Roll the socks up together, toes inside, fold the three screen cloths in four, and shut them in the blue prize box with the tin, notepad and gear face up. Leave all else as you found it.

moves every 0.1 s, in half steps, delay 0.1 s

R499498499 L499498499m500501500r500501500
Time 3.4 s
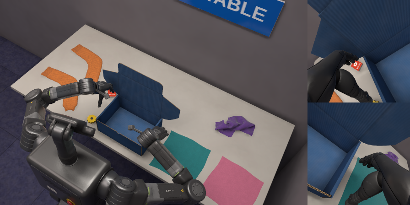C554 R516848440500600500551500586096t515488623i521606624m504606625r487607622l472604602e554823362 L449835496500600500449500414096t515512623i521394624m504394625r488393622l472396602e364820477

R499482499500498500500t500503501i500498501m500499500r500498500l500499501 L497494494500502500500t500497501i500502501r500502500l500501501
R499458496500496500500t500509502i500495501m500497500r500497500l500498501 L494486492500504500500t500491503i500505502m500503501r500503500l500502501
R499442496500494500500t500502501i500499500m500499500 L493480490500506500500t500498500i500501500m500501500l500502501
R497440494500494500500t500513503i500493502m500494501r500497500l500498501 L490480490500506500500t500488503i500507502m500505500r500503500l500502501
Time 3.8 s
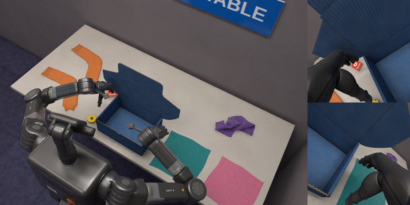C554 R515842439500600500549500587094t515494625i521602625m504604625r488604622l472602603e555820364 L448833495500600500447500415094t515506625i521399626m504396626r488396622l472398603e363819478

R497444494500494500500t500499500i500499500m500497500 L490480490500506500500t500501500i500499500m500501500l500499500
R496448493500494500500m500500499r500499500l500502499 L490480493500506500500t500496501r500503500l500502501
R496452493500494500500m500501500r500498500l500499501 L490480496500506500500t500490501i500501500m500501500
R496458493500494500500t500505501i500497501m500498500r500495500l500496502e508470508 L492478497500506500500t500501499i500500499m500504499r500502500
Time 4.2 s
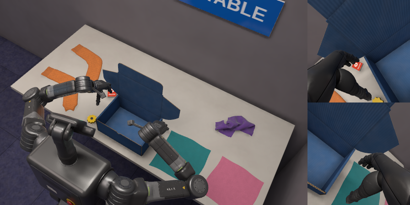C554 R515831438500600500545500589093t515494625i521600625m504603625r488602622l472603603e556815367 L446830494500600500443500418086t515500626i521401626m504398626r488399622l473402605e362817478

R493464493500492500500t500500499i500497500r500498500l501500500e510468504 L492478500500508500500t500503498i500500499r500503500l500501500
R489468494500488500500t500502499i500496500m500495500r500497500l500498501e507474504 L490478501500512500500t500505498i500497498m500504500r500503500
R482470499500484500500t500500499i500498499m500495500r500496500e506476508 L486480506501514499500t500500499i500500498m500501500r500503500l499500500
R473472501500482500500t500504500i500497500m500495500e506468514 L482480510500514500500t500489501i500498499m500505500r500503500l499499500
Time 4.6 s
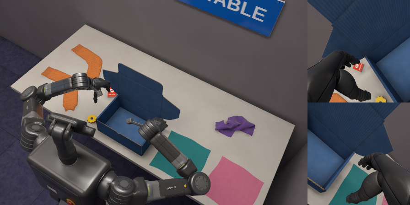C554 R513825438500600500538500592085t515497624i521596625m504597625r488597622l472599605e558810368 L444825494500600500437500422084t515502624i521405627m504402625r488403622l473406607e359815478

R465474504500482500500t500505500i500496500m500495500r500496500l500498501e501470521 L477480511500514500500t500497500i500494498m500503500l499501500
R458474506500484500500t500507501m500499500r500495500l501495502e494480534 L475478514500514500500t500498500i500499499m500505500r500504500
R452478509500484500500t500517501i500491501m500496500l501493503e490480541 L472478514500514500500t500500499i500507499m500505500r500505500l500502501
R448482510500484500500t500503500i500497500m500496500r500497500l500499500e492472542 L470480516500514500500t500494500i500502500m500502500r500503500l500500501
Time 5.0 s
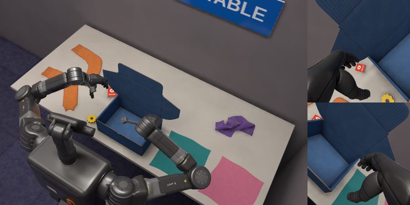C554 R504820439500600500527500596071t515506625i521590626m504593625r488591622l473594607e557804374 L439822497500600500429500429076t515497624i521405626m504408625r488407621l472407607e353812476

R443484514500484500500t500499499i500497500m500495500r500496500l500497501e490472547 L467478518500514500500t500482499i500506501m500505500r500503500l500502501
R441488514500484500500t500497499i500501499m500499500l500496501e483482551 L465478518500514500500t500498500i500503500r500504500l500504501
R453492510501488501500t501512499i500494500m500497500 L475482514500512500500i500502499
Rt500501500i500499500 L487490504i500501499
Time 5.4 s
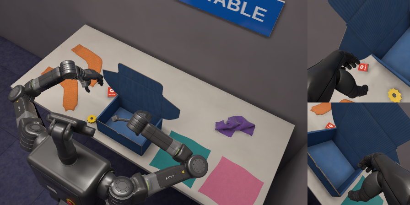C554 R493818442501600500516500599063t515509625i521587625m504589625r488587622l473587610e554800384 L432818501500600500423500436064t515490624i521410626m504413625r488412621l473413610e347809474

Rt500508500i500495500m500495500 L499496499t500501500i500499500
Rt499494500i500502500m500499500l499503499 Lt500501500i500504500
R501498496
hold
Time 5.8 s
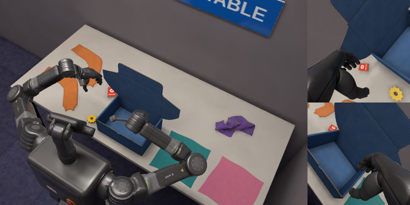C554 R493818442500600500516500599061t515510625i521586626m504586625r488587622l473586610e554800384 L432818501500600500422500437065t515493624i521412625m504413625r488412621l473414610e347809474

Rt500497500m500501500
hold
R500496497 L501496496
hold
hold
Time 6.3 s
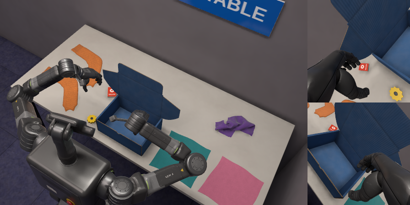C554 R492817442500600500516500599065t515507625i521586626m504587625r488587622l473586610e554800384 L432817501500600500422500437065t515493624i521413625m504413625r488412621l473414610e347809474

L500498497
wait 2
B500504499
B501511497
B502518495
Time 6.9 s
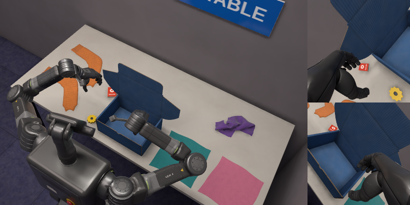C554 R492817442500600501516499599065t515507625i521586626m504587625r488587622l473586610e552800385 L432817501500600500422500437065t515493624i521413625m504413625r488412621l473414610e346809476

B503524494
B503531493
R497498500 B504537491
B505542489
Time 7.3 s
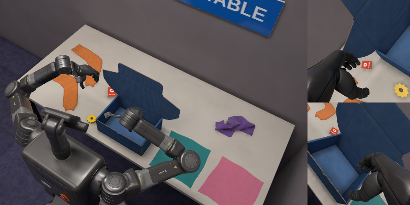C554 R484817448500600501518499598065t515507625i521586626m504587625r488587622l473586610e542800390 L425817509500600500421500439065t515493624i521413625m504413625r488412621l473414610e338809486

B505547488
B505552487
B506557486
B507559486
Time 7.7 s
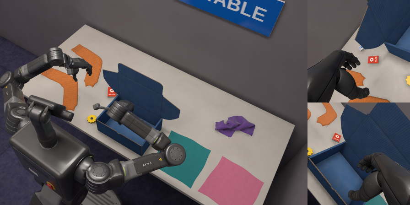C554 R470817459500600501522499598065t515507625i521586626m504587625r488587622l473586610e525800399 L413817522500600500419500442065t515493624i521413625m504413625r488412621l473414610e325809503

B507563485
B507563484
B507564483
B507565484
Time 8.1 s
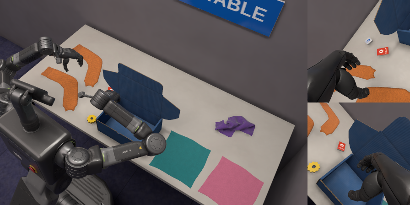C554 R452817474500600500526500597065t515507625i521586626m504587625r488587622l473586610e504800412 L398817540500600500416500446065t515493624i521413625m504413625r488412621l473414610e309809525

B507565484
B507563484
B507561485
B506558486
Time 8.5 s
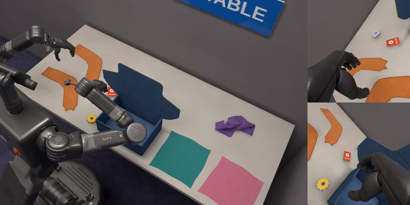C554 R434817490500600500531500595065t515507625i521586626m504587625r488587622l473586610e484800425 L384817558500600500414500450065t515493624i521413625m504413625r488412621l473414610e294809547

B506554486
B506550487
B505546489
B504540490
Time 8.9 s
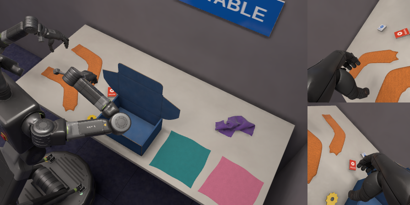C554 R421817504500600500535500594065t515507625i521586626m504587625r488587622l473586610e468800436 L373817574500600500412500453065t515493624i521413625m504413625r488412621l473414610e284809566

B504535491
B503529493
B502521495
B501514496
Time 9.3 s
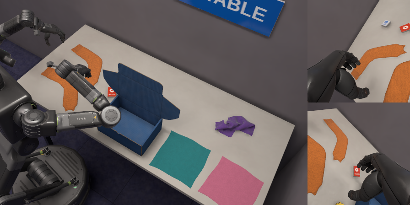C554 R413817513500600500537500593065t515507625i521586626m504587625r488587622l473586610e459800443 L367818584500600500410500455065t515493624i521413625m504413625r488412621l473414610e278809577

B501508498
hold
hold
hold
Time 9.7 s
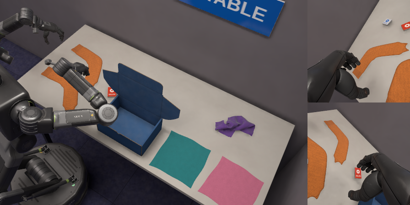C554 R411817515500600500537500593065t515507625i521586626m504587625r488587622l473586610e458800444 L366817586500600500410500456065t515493624i521413625m504413625r488412621l473414610e277809579

hold
hold
R499518530500496500500t500502500m500499500r500499500l499502499 L510518527500508500500t500499500i500501500m500501500r500501500l500499500
R499540561500492500500t501508500i500497500m500498500r500498500l499501499 L521538552500516500500t500498500i500502500m500502500r500502500l499498499
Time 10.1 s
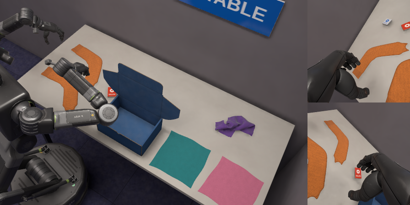C554 R411817515500600501537499593065t515507625i521586626m504587625r488587622l473586610e458801446 L366818587500600500410500456065t515493624i521413625m504413625r488412621l473414610e277810579

R499552575500490500500t500502500i500499500m500499500 L527552566500520500500t500494500i500503500m500501500l499499499
R499552575500490500500t501510500i500494500m500496500r500498500l499501499 L526550565500522500500t500498500m500502500r500502500l499497499
R497548568500490500500t500499500i500499500m500498500l499502499 L524548561501522499500t500495500i500503500r500502500l499499499
R497548565503490500500t500499500i500499500m500498500r500498500l499505498 L524546555501522499500t500490499i500506500m500504500r500503500l499499499
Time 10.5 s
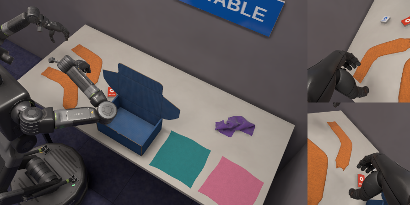C554 R411828530500600499531501595054t515514625i521583626m504584625r488585622l473583611e454807454 L371828600499600499405499470059t515489624i521416625m504415625r488415621l473415610e280814579

R499546558503490500500l500502499 L523546551501520499500t500499500i500501500m499500500l499499499
R500548554503490500500t500499500r500498500l499505498 L523544548501520499500t500496500i500504500m500503500r500502500l499499498
R501546549500490500500t500505500i500498500m500499500l499501498 L520546545501520499500t500505500i500499500m500502500l500502499
R501548547500490500500t500501500m500498500r500498500l499506498 L520544542501520499500t500502500i501500500r500502500l500495498
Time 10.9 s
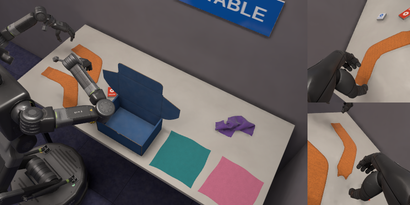C554 R410838543500600500524500597056t515512625i521583626m504583625r488583622l473583611e450812459 L375838611500600500401500484050t515484624i521420625m504417625r488417621l473417611e287817579

R506544540503490500500t500505500i500497500r500498500l500499499 L518544535501520499500m500502500l500499499
R506546534503490500500t500499500i500499500m500498500l500499499 L517542531500520500500
R507544527501492499500 L517542528501518501500
R506542525500494500500l500499500e492512508 L518542527503514500500
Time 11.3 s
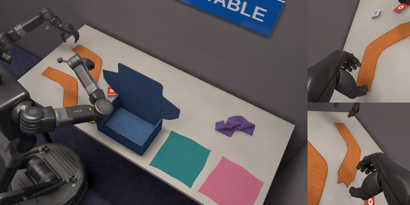C554 R411848551500600500517500599051t515515625i521580626m504581625r488581622l473583609e448816461 L379848619500600499400500499052t515487624i522420625m504420625r488419622l473417609e295819579

R506544523501496501500 L517544525503512500500
R507544521i500499500l500499500 L516542524501510499500t500499500i499501500l500501500
R507542518501496499500 L514538520500510500500
R507540518501496499500 L513540518500512500500
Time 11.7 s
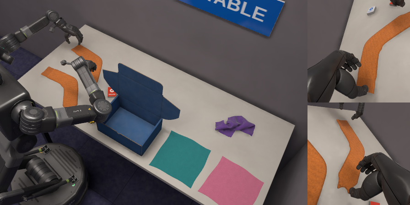C554 R413857557500600500514500599052t515513625i521580626m504580625r488581622l473582609e445819463 L383857625500600500400500507052t515486624i521420625m504420625r488419622l473418609e304820578

R506540517500496500500 L513538516501512499500
R506540514501496501500i500499500r500499500 L511540514503512500500r500501500
R504538510t500501500m500499500 L508538511501510501500m500501500
R504536504501496499500 L507536510500510500500
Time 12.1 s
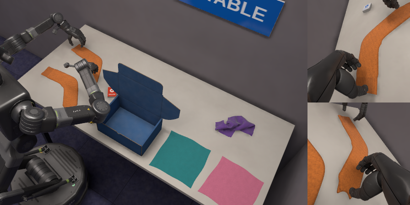C554 R414866560500600500511500599051t515513625i521579626m504580625r488580622l473582609e443823464 L385866629500600500401500516051t515486624i521420625m504420625r488419622l473418609e313819578

R501522501 L504522504
R501508499
Ri500501500
hold
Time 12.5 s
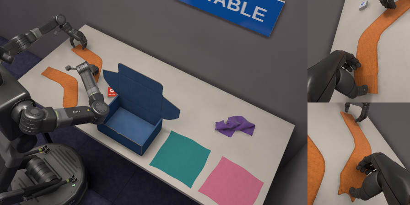C554 R414870561500600500509500600050t515514625i521579626m504579625r488580622l473582609e442824463 L386870630501600499402501520050t515486624i521420625m504421625r488420622l473418609e316818577

hold
R500498497
hold
L501496496
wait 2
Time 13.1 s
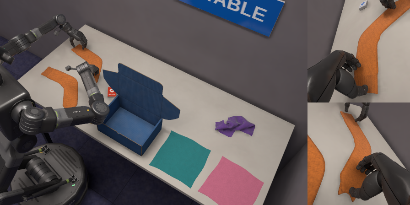C554 R414870561500600500509500600050t515514625i521580626m504579625r488580622l473582609e442824463 L386870630500600500402501519050t515486624i521420625m504421625r488420622l473418609e316818577

hold
R500504500 L501504496
R500512500 L501512496
R500514500 L501514496
R500512500 L500510497
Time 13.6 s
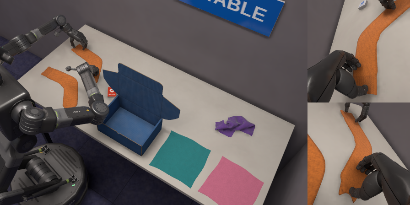C554 R414873561500600500509500600050t515514625i521580626m504579625r488580622l473582609e442825464 L386872630500600499402501519050t515486624i521420625m504421625r488420622l473418609e317819577

R500508500 L500506497
R499506499 L499506496
R500504497
L501502496
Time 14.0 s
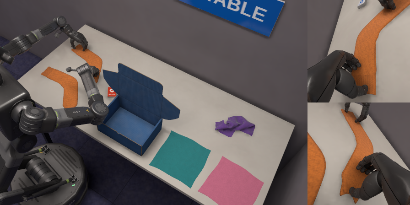C554 R414874562500600500509500600050t515514625i521580626m504579625r488580622l473582609e441826464 L386874630501600500402501519050t515486624i521420625m504421625r488420622l473418609e317819576

R500502497 L500500497
hold
Li501500500
hold
Lm500499500
R500502497499500501500i500500499 L500500497
Rt500500499
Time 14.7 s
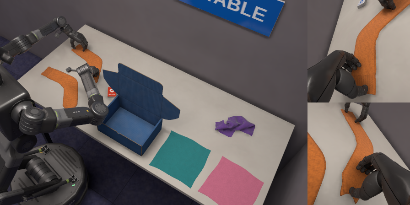C554 R414874562500600500509500600050t515514625i521579625m504579625r488580622l473582609e441826464 L386874630500600500402501519050t515486624i521421625m504421625r488420622l473418609e318819576

Rt500504499i500498500m500499500r500495500l500495500 L500502497t500495500i500502500m500501500r500505500l500505500
Rt501515498i500492500m500496500r500494500l500493500 Lt501484498i499508499m500504499r500506500l500506500
Rt502525496i500487499m500493499 Lt502473494i499514498m500507499
Rt502524495i500486498m500492499r500496500l500496500 Lt502474494i499515498m500508499r500504500l500504500
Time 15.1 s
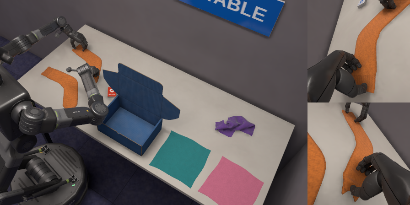C554 R414874562500600500509500600031t516528623i521573625m504576625r488575622l473576609e441826464 L386874630500600500402501519030t516471622i521428624m504425624r488425622l473423609e318819576

Rt501515496i500489498m500492499r500494500l500494500 Li500511498m500508499r500506500l500506500
Rt499502500i500494499m500494500r500492500l500493500 Lt500499501i500505500m500505500r500507500l500507500
Rt499496502i500499500m500497500r500495500 Lt499505502i500501500
Rt499489503i500504501m500501500r499500500l500501500 Lt499511504i500496501m500499501r499500500l500499500
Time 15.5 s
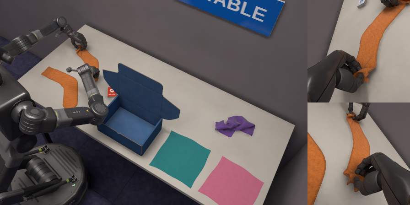C554 R414875562500600500509500600011t516539621i521563623m504568624r488567622l473569609e441826464 L386875630501600499402501519011t516460620i520437624m504432624r488432622l473431609e318819576

Rt499484504i500508502m500504501r500505500l500505500 Lt499516504i500492502m500496502r499496500l500495500
R500500497t499484503i500508502r500506500l500506500 Lt499516504i501491502r500495500l500495500
Ri500508502m500503502r500504500 Lt499513502i501492501m500496501
Rt499493501i500506501m499503501 Lt499510501i501494501m500497501
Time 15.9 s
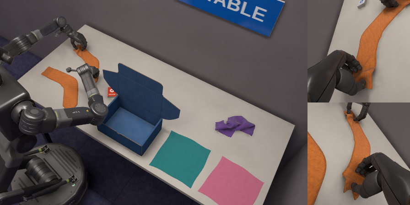C554 R414874562500600500509500600033t515523624i521570625m504572625r488573622l473575609e441826464 L386874630501600500402501519032t515476624i521429625m504429625r488428622l473426609e318819576

Ri501506501 Lm500497500
Rt500497500 Lt500506500
Rt500504499i500499500m500499500r500495500l500495500 Lt501498500i499500500m499500500r500504500l500503500
Rt501512498i500494499m500497499r500493500l500494500 Lt501487498i499506499m500504499r500505500l500505500
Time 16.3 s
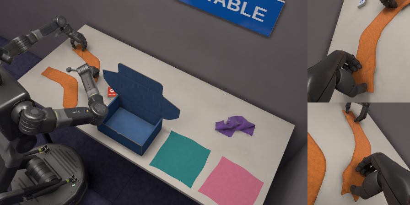C554 R414874562500600500509500600037t515520624i521572626m504573625r487572622l472574609e441826464 L386874630501600500402501519040t514481624i521426626m504426625r488428622l473426609e318819576

Rt501520496i500490498m500495499 Lt502475494i499512497m500507498
Rt502524493i500487497m501494498 Lt504466488i500518495m501510497
Rt502524491i499486496m501492498r500498500l500498500 Lt503471488i500516495m500509498r500502500l500503500
Rt501512496i499492498m500494499r500497500l500496500 Lt501487495i500509498m500506499r500504500l500504500
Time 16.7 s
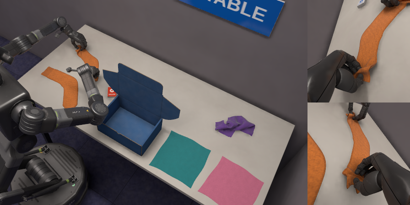C554 R414875562500600500509500600002t517546618i521560623m504566623r487566622l472569609e441826464 L386875630501600499402501519002t517454617i521439623m504436623r488433622l473431609e318819576

Rt500499502i500497500m500497501r500496500l500496500 Lt500497500i499506500m500503501r500505500l500504500
Rt500495503i500498500r500496500l500496500 Lt500502502i500504500m500502501r500505500l500504500
Rt500494503i500499500r500497500l500497500 Lt499503502i500503500l500503500
Rt499493503i500502501m500500501r500499500l500499500 Lt499506503i500501500m500500501r500501500l500501500
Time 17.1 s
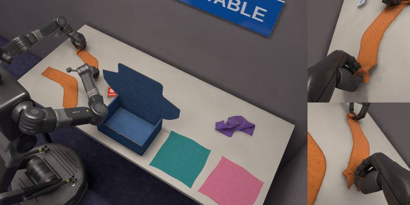C554 R414875562500600500509500600003t516543621i520559623m504564624r487562622l472564609e441826464 L386875630501600499402501519003t517456620i521439624m504438624r488438622l473436609e318819576

Rt499489503i500505502m500501501r500503500l500503500 Lt499511504i500497501m500498501r500497500l500497500
Rt499487503i501506502m500502501r500505500l500505500 Lt499514503i500495501m500496501r500495500l500496500
Rt499489502i501506501 Lt499511502i500495501l500496500
Rt500491502i501506501m499502501 L500500497t499509501i500495501m500497501
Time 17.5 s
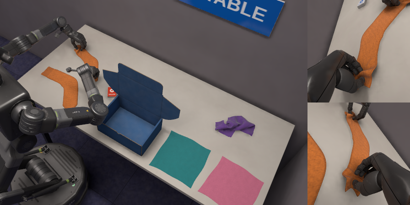C554 R414874562500600500509500600018t515531624i521563625m504565625r487566622l472568609e441826464 L386874630501600500402501519018t515469623i521436625m504435625r488434622l473433609e318819576

Rt500498501i500502501m499499501r500498500l500498500 Lt500503501i500499501m500501501r500502500l500501500
Rt501505499i500498500m500499500r500494500l500494500 Lt501494499i500501500m500501500r500506500l500505500
Rt501513497i499494499m500498499 Lt502484496i500507498m500503499
Rt502517495i499492498m500496499r500496500l500496500 Lt502476492i500511497m500505498l500504500
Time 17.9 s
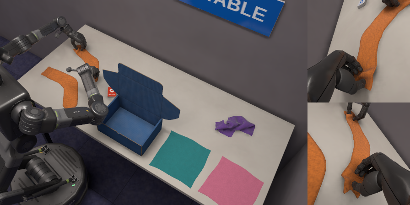C554 R414874562500600500509500600014t516534623i521562625m504564625r487561622l472563609e441826464 L386874630501600500402501519013t516465623i521437625m504436625r488439622l473436609e318819576

Rt501515495i500492498m500496499 Lt502479492i499511497m500506498
Rt502519492i500489496m500493498r500498500l500498500 Lt503479490i499513496m500507498r500501500l500502500
Rt502520490i500487495m500493497 Lt503478489i499514495m500507498r500502500l500502500
Rt503523488i499485494m500492497r500498500l500498500 Lt503476487i500516493m500508497r500503500l500503500
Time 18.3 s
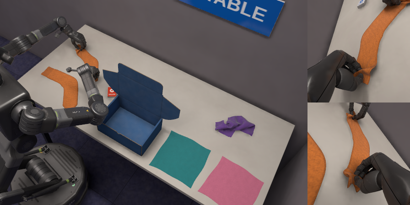C554 R414874562500600500509500600000t516546620i521558624m504559623r487559622l472561609e441826464 L386874630501600499402501519000t516455621i520440624m504440624r488440622l473439609e318819576

Rt503522488i499484494r500498500 Lt503475486i500518493r500503500l500503500
Rt504522488i499482493m501493498r500497500l500498500 Lm501508497
Rt504523487l501498500 Lt503475486m501509497r500502500
Ri498481492m501492497r500497499l501497500 Lt503474486i497519493l500501500
Rt504523487i497481492 L500500497501502501500t503474485i497519492l500501500
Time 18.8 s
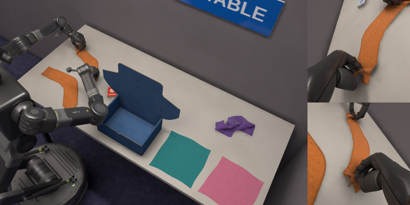C554 R414874562500600500509500600000t516548620i523558625m504558624r487556622l472558609e441826464 L386874630501600499402501519000t517455621i523441625m504441624r488444622l473442609e318819576

Rm500492497l500498500 Lt503473485i497520492m500510496r500502500l500502500
Ri499480492r500499500
Rt505523487m500492497
Rt505524486i500479491r500499500 Lt504472484i500521491l500501500
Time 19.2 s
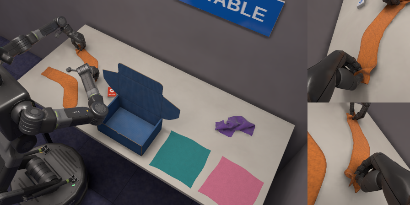C554 R414874562500600500509500600000t515549620i521558625m504557624r487554621l473556609e441826464 L386874630500600500402500520000t516455621i520440625m504442624r488446622l473444609e318819576

Rm501491496r500499500l500499500 Lm501510496
Rr500498500 Lr500501500
Rt504523486i492484493l500499500 Ll500501500
Ri491486494m500490496l500499500
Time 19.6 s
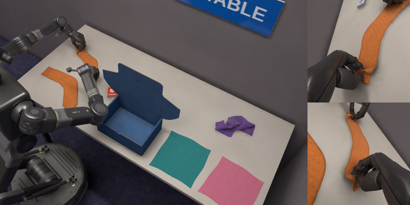C554 R414874562500600500509500600000t515551619i528553624m504557624r487553621l472555609e441826464 L387874630500600500402500520000t517454621i526442625m504442625r488446622l473444609e318819576

Ri493484493 Li493519492m500511495
Ri497481491 Lr500501500
Ri496481491r500499500l500499500
Li500521491
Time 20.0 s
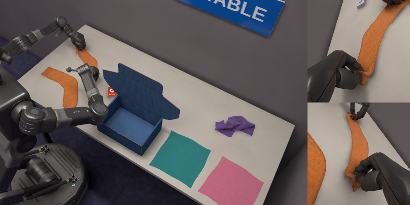C554 R414874562500600500509500600000t512551619i520555625m503558625r487552621l472554609e441826464 L386874630500600500402500520000t512452620i519441625m503442625r488447622l473445609e318819576

Lt508474485
Rt507523487
Rm501488495 Ll500501500
hold
R500492497t506523486 L500492494
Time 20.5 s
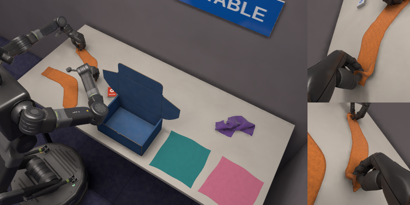C554 R414874562500600500509500600000t513552619i524554625m503558626r487551621l472553609e441826464 L386874630500600500402500520000t513452620i522442625m503442625r488447622l473446609e318819576

R499478499 L501476493
R497462500e507478507 L503460489
R497454500r500499500l500499500 L503452486
R497454497m502486493 L501454484
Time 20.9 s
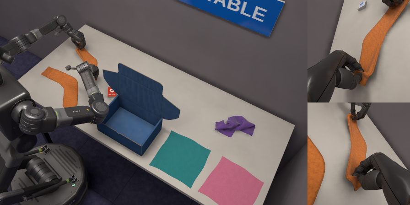C554 R414868562500600500509500600000t513555618i524551624m503560627r487551621l472553609e442823465 L387868628500600500402500520000t513452620i522442625m503442625r488447622l473446609e315819577

R499458499 L501458482
R499456496 L500456480500498500500
R496454490500496500500 L497454475500496500500
R494450480500494500500 L491450466499494499500e459498507
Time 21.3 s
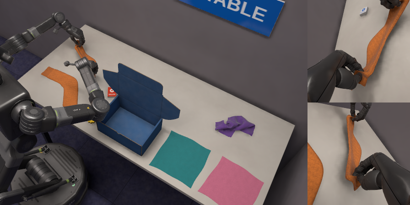C554 R413860562500600500508500600000t513555618i524551624m504560627r487550621l472552609e444819465 L387860625500600500402500519000t513452620i522442625m503442625r488447622l473446609e310819578

R491448472500494500500 L487446459499494499500
R487450465500494500500 L484448453500494500500
R487454462500494500500 L483454449500494500500
R489462460500494500500 L482462451500494500500
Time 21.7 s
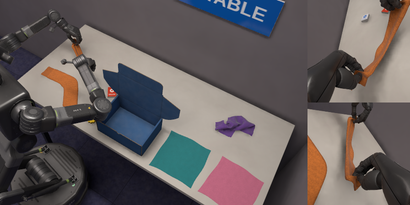C554 R411850555500600500504500600000t513555618i524551624m504560627r487550621l472552609e447815462 L384850616500600501401500515000t513452620i522442625m503442625r488447622l473446609e300819579

R487472462500494500500 L480472452499494501500
R490482465500494500500 L483482458499494501500
R491490469499494501500 L484490462
R493496470499496501500 L484494462499496499500
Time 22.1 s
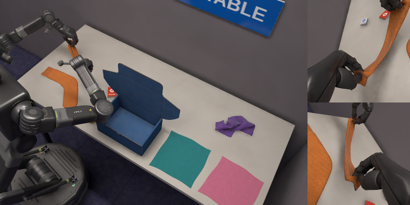C554 R409846548500600500500500600000t513555618i524551624m504560627r487550621l472552609e450814458 L380846607500600500401500511000t513452620i522442625m503442625r488447622l473446609e292820578

R491498472500496500500e511496483 L484496462499496499500
R493498470500496500500 L486498463500496500500
R493496470500496500500 L487498465500496500500
R494496472500496500500 L487496465500496500500
